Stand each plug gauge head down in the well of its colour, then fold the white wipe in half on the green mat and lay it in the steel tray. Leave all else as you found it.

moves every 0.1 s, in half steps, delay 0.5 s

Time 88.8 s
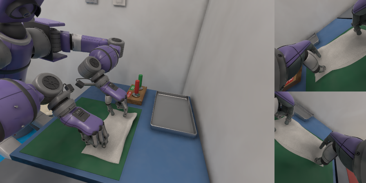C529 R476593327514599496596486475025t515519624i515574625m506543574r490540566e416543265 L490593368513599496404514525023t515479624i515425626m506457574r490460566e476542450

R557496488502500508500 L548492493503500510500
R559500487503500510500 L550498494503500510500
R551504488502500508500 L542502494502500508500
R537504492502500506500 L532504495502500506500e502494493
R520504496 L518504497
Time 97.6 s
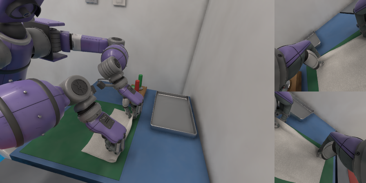C529 R491594324500600500597500475000t515540625i516555626m506543574r490540566e422542269 L505594366501600500403501525000t516461623i517447624m506456568r490460560e477541448

Rt502517494i503484494m500500497r500500497 Lm500499498r500499499
R500500500i503484494m500500497 L502498499r499499499
Rm500500497r500500497
Rm500500497r500500497 L500498500
R502498499i496490495m500500497 L500498500
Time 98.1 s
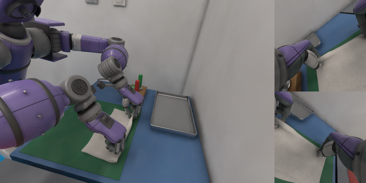C529 R491594324501600500597499475000t515541626i517552626m506543574r490540566e422542269 L505594366501600500403501525000t516461623i517447624m506456565r490459557e477541448

R502488499t504511496m500500497r500500497 L500490500
R502478499m500500497 L500480500
R504470499t505496501i496506502m500500497r500501498 L500470500
R510466497501500502500m500500501r500501502 L501466498
R514464498m500500504r500500504 L501464498501500502500
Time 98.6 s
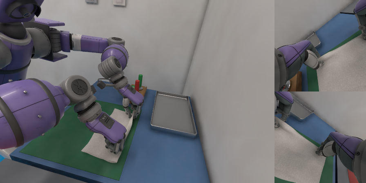C529 R491594324501600500597499475000t512547624i523544624m506544569r490540561e422542269 L505593366501600500403501526000t516461623i517447624m506455563r489457555e477541448

R516464498m500500506r500499505 L502464499
R512476497t506498501m500500505r500499504 L502474499
Ri500505502r500500503
R500500500m500500502r500500502
hold
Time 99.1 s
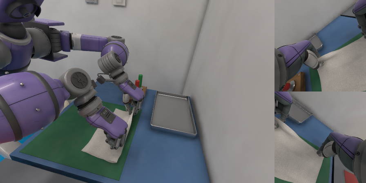C529 R493587324500600500597500475000t508545624i518547624m506544567r490541560e423539269 L505587365501600500403501526000t516461623i517447624m506455563r489457555e477538448

Rt505497501r500500501
Ri500505502m500500501
R500500500
Rt505497501
Rt505501499i502501500
R502502499t505496500i501506502
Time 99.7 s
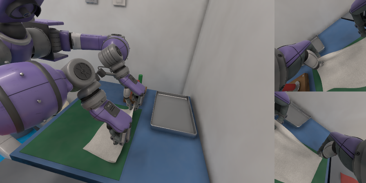C529 R495583323500600500597500475000t508544623i518547624m506544574r490540566e424537270 L506583365500600500403500525000t516461623i517447624m506455563r489457555e477536448

R503504497t504484501i500517503
R503510495499504498500t503474501i498527502
R503514495499508498500t502477501i498523500
R503516495t501487500i498514499
R503518495i498505499
R503520495t501499500
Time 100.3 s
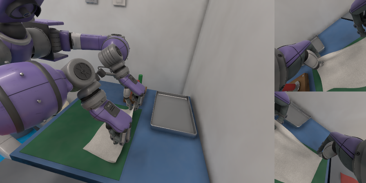C529 R495583323500600500597500475000t509544622i520548624m506544574r490540566e424537270 L505583365500600500403500525000t516461623i517447624m506455563r489457555e477536448

R501522498t501500500
R501522498i499499500
R500522500
R500520500t501501501i499499500
R500518500
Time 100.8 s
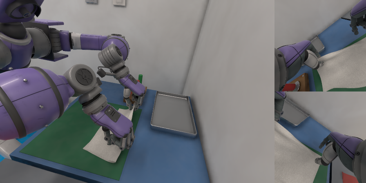C529 R496587322501600500596499472026t513518624i517575626m506544574r490540566e424540270 L506583365500600500403500525000t516461623i517447624m506455563r489457555e477536448

R500512500
R500506500
hold
R500502500
hold
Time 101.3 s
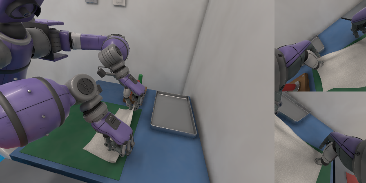C529 R496593322501600500596499472026t514519624i516575626m506544574r490540566e423542270 L506583365500600500403500525000t516461623i517447624m506455563r489457555e477536448

hold
R498502501t501506500i500494500
R496502501t501511500i500488500
R494502502t500513500i500487500
R494502502t500512499i500493499
R496504499t500506499i500495499
R496504499t500501499
R494502502t501513496i502485496m500500498r500500499
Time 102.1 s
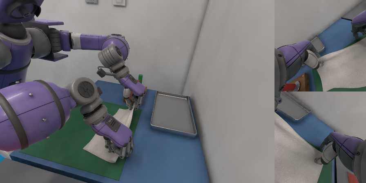C529 R496594322501600500596499472022t515521625i515572626m506544574r490540566e423543270 L505583365500600500403500525000t516461623i517447624m506455563r489457555e477536448

R494502502t503526489i505474488m500500497r500500497
R494500502t504532485i506469483m500500497
R494500502t503525489i505477488m500500497r500500497
Rt503521491i504480490m500500497r500500497
Rt502518493i503482492m500500497
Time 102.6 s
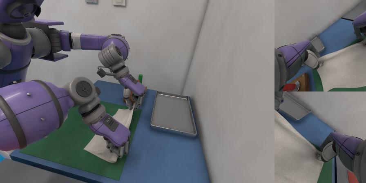C529 R494594322501600500596499472005t515532624i516561625m506544574r490540566e423543269 L505583365500600500403500525000t516461623i517447624m506455563r489457555e477536448

Rt502513495i503486494m500500497r500500497
Rt501508498i501490497m500500497r500501497
Rt500505499i500494498m500500497
Rt500503500i499496499m500500497r500501498
Rt500502500i500497500r500501499
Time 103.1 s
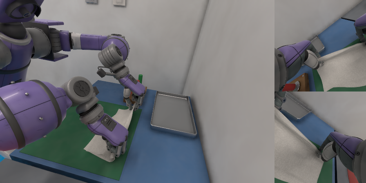C529 R493594323501600500596499472000t515539622i517553624m507544570r490540562e422543269 L506583365500600500403500525000t516461623i517447624m506455563r489457555e477536448

Rt500501500i500499500r500501500
Rt500502500i500498500m500500502r500500502
Rt501507498i501493498m500500502
Rt501510497i502490497m500501500r499500500
R499500498i502490496m500501498r500501498
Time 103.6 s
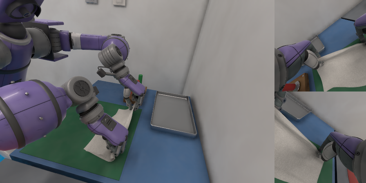C529 R493594323501600500596499472000t515538623i517553624m507544565r490542557e422543269 L505583365500600500403500525000t516461623i517447624m506455563r489457555e477536448

Rt501511497i502490496
R500498500m500500498r500501498
R500496500i501489496
R500488500t501511496
R502478499m500500499r500500499
R504468499500498500500
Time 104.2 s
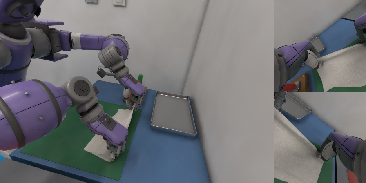C529 R493594322501600500596499472000t515538624i517553625m507545565r490542558e422543269 L505583365500600500403500525000t516461623i517447624m506455563r489457555e477536448

R503464497501496502500
R503464497501496502500
R505466496500496500500
R503480497
hold
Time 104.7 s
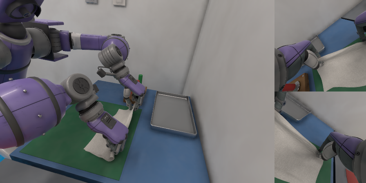C529 R493590322501600500596499472000t515538624i516553625m507545563r490543556e422541269 L506583365500600500403500525000t516461623i517447624m506455563r489457555e477536448

R500498500
hold
hold
R511482503499498498500 L509480504500498500500
R523460508e515476510 L521458507500496500500e499472504
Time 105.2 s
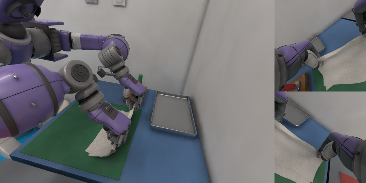C529 R494583322500600500597500475000t515538624i516553625m507545563r490543556e422538269 L506583365500600500403500525000t516461623i517447624m506455563r489457555e477536448

R536438517499496496500e523466516 L534438515499496498500
R544432525498494494500 L541432526499496498500
R549438542498496492500 L546438545499496498500
R551454560498498492500 L549454561
R551474575498498492500 L547474576499498498500
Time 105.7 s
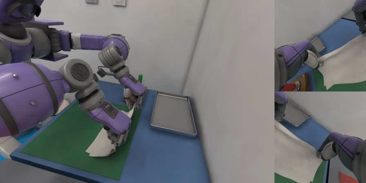C529 R495581322501600500597499475000t515538624i516553625m507545563r490543556e422537269 L506581365500600500403500525000t516461623i517447624m506455563r489457555e477535448

R546490582498500492500 L540490582
R543500585498500494500 L539500587499500498500e471502560
R541504586498500494500 L541504586
R541504586500500494500 L541502586
R538502581500500494500 L540502580499500498500
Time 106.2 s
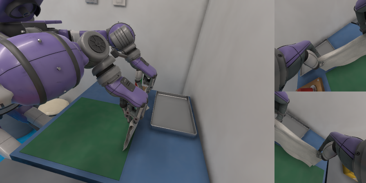C529 R508565333506600499597494479000t515538624i516553625m507545563r490543556e436529281 L518565377502600500402502522000t516461623i517447624m506455563r489457555e473528457

R531502566498500494500 L534502567
R522502548 L522504548
R512502526 L512502526
R504500507501500498500
hold
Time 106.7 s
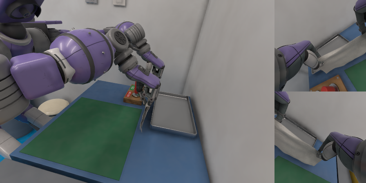C529 R520565356511599498597489479000t515538624i516553625m507545563r490543556e449529301 L529565399503600499402503521000t516461623i517447624m506455563r489457555e466530471

hold
hold
hold
hold
hold
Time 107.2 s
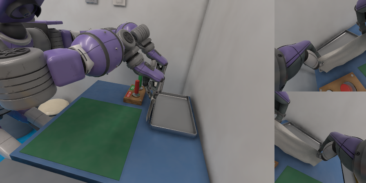C529 R524566364514599497597486479000t515538624i516553625m507545563r490543556e452529307 L533566408503600499402503521000t516461623i517447624m506455563r489457555e464531474

hold
hold
hold
hold
hold
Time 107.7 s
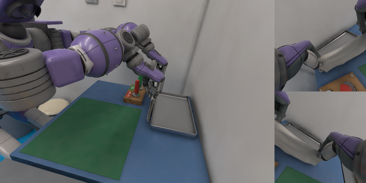C529 R524566364514599497597486479000t515538624i516553625m507545563r490543556e452529307 L533566408503600499402503521000t516461623i517447624m506455563r489457555e464531474

hold
hold
hold
R515512502499500496500 L517510501
R534524503498500492500 L536524502499500498500
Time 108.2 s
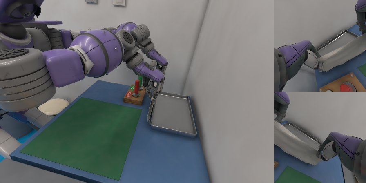C529 R524566364514599497597486479000t515538624i516553625m507545563r490543556e452529307 L533566408503600499402503521000t516461623i517447624m506455563r489457555e464531474

R551538502497500490500 L552538502e513510482
R560544499497500488500 L560544499499500496500e516512477
R562548497499500490500 L563546495
R560548491500500492500 L560548493
R559550487498500494500 L561550489501500498500
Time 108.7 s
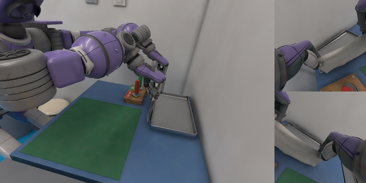C529 R526567364515599497596484479000t515538624i516553625m507545563r490543556e452529308 L536567408503600499402504521000t516461623i517447624m506455563r489457555e464532474

R559548487498500494500 L559548487
R553544489498500494500 L555544488499500496500
R547538489500500494500 L547540491
R537530492 L535530492
R529524494499500496500 L527524492
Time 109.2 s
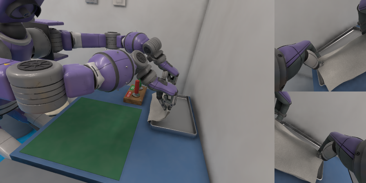C529 R543580363523597495595476479000t515538624i516553625m507545563r490543556e455537317 L553580407505600499402505522000t516461623i517447624m506455563r489457555e471537463

R524522495 L525520493
R519520495 L522520496
R512512497 L512512497
hold
hold
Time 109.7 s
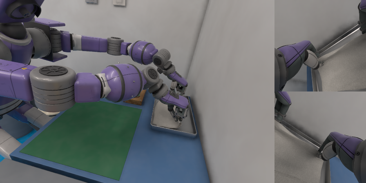C529 R554589361526596495594473479000t515538624i516553625m507545563r490543556e456542325 L564589405506600499403506522000t516461623i517447624m506455563r489457555e475541454

hold
hold
hold
R502500499 L502500499
R506500498t501505498i501496498m500500502r500499502 L506500498t500498499i500502499m500500502r501501502
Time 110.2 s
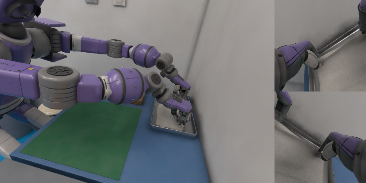C529 R558592360527596494594472479000t515538624i516553625m507545563r490543556e456545330 L567592404507600498403507522000t516461623i517447624m506455563r489457555e476543449

R506502498t500494500i499509500m500499504r500499505 L508500498t499508501i499490501m500501504r501501505
R506502498t500486500i499517500m500499509r500498509 L506500500t499515501i498483501m500503508r501502509
R506500500t500483501i498519501m500499505r500498508 L506498498t499516501i498482501m500501508r500502508
R508496500t500486501i499512501r500499505 L506496498i499489501m500500506r500501505
R506494498t500489501m499500502r500500502 L506494498t500504500m500499504r500500503
R506492498t500492501r500500501 L506490498r500500501
R504482499t500495500 L504480499
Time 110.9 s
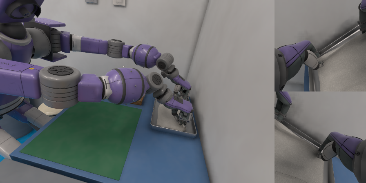C529 R559593359527596494594472479003t515534624i516559625m507544567r490542560e456545332 L569592404507600498403507521004t515467624i516440625m507456567r490459560e477543447

R502470501t500501500m500500502 L502470499e500478500
R500458500t500503500m500500502 L500460500
R498452501t500504500m500500502 L498454501
R498458499 L496460501
R496468501 L496468501
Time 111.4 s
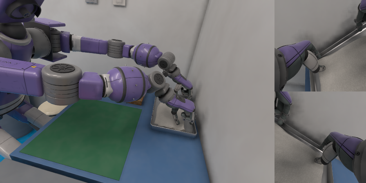C529 R560590359527596494594472479024t515518625i515572626m506543572r490540566e456544334 L570590403507600498403507522020t515477624i515428626m507456574r490460566e477542445

L498482501
R498496501
R500500500
hold
R500496500501500502500t500498500i500502500 L500498500t500503500i500498500
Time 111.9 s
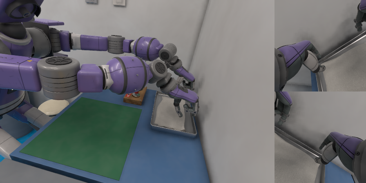C529 R560580359527596494594472479021t515522625i515572626m506543574r490540566e456538332 L569580403507600498403507522020t515477624i515428626m507456574r490460566e477536446

R496484501501500504500t500493500i500507500 L494486502t500508500i500492500
R488468503502500506500t500487500i500512500 L487468504501500502500t500514500i500487500
R473448506503500510500t500484500i500516500 L471448508t500517500i500484500
R455436511504500513500t500482500i500518500 L455438509501500504500t500518500i500483500
R435438514502500516500t500482500i500518499 L435438514501500504500t500518500i500482499
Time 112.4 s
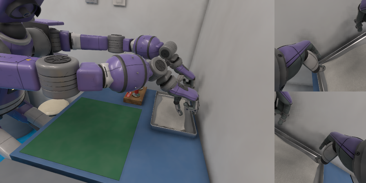C529 R559579359527596494594473479021t515522625i515572626m506543574r490540566e456537332 L569579403507600498403507522020t515478624i515428626m507456574r490460566e477536446

R419446517503500518500t500482498i500516497 L418446517502500506500t501517499i501484498e468472569
R412456519504500520500t500489498 L409456522500500506500e466474570
R414468518504500520500 L410468519500500506500i500496499
R424480518503500518500i500502500 L424480518502500506500
R441488513504500515500 L441490513502500506500t500501500
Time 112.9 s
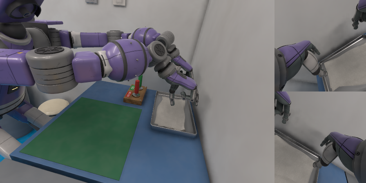C529 R552567361519598496596480479051t515502625i515593626m506543574r490540566e456531328 L562567405505600499402505521051t514498624i515408626m507456574r490460566e475532452

R465494508503500512500 L463494508
R484498502 L482498503
R494500502
R498502501501500502500 L500500500
L500500500
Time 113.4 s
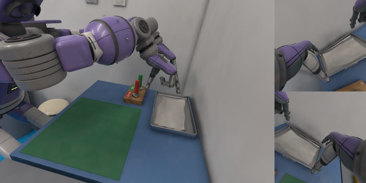C529 R530558366504600499598496479072t515488623i515606623m506543574r490540566e454524317 L540558410502600500402502521071t515512623i515395624m507456574r490460566e467527469

hold
hold
hold
hold
hold
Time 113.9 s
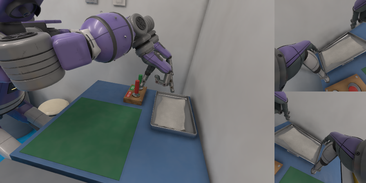C529 R527558367500600500598500478071t515488623i515606624m506543574r490540566e453523315 L536557411501600500402501521072t515512623i515395624m507456574r490460566e465527472

hold
hold
hold
hold
hold
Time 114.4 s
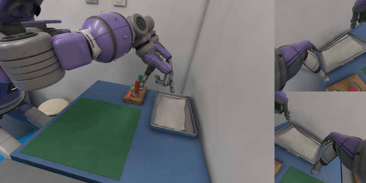C529 R527558367500600500598500478071t515488623i515606624m506543574r490540566e453523315 L536558411500600500402500521072t515512623i515395624m507456574r490460566e465527472

hold
hold
hold
hold
hold
